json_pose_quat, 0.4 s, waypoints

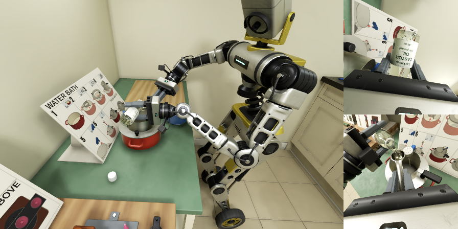R 488 1 179, 65 50 -57, 61 -79 0, 16. L 587 112 201, 99 -13 -4, 6 12 99, 49. Base. Camera 496 646 530, -12 -83 -55, -99 12 3
{"right": {"position": [0.488, 0.001, 0.179], "rotation": [0.149, -0.838, -0.287, -0.439], "gripper": 0.016}, "left": {"position": [0.587, 0.112, 0.201], "rotation": [0.549, 0.512, 0.510, 0.420], "gripper": 0.049}, "base": [0.000, 0.000, 0.000]}

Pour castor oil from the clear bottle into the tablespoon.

{"right": {"gripper": 0.009}, "left": {"position": [0.586, 0.112, 0.201], "gripper": 0.041}}
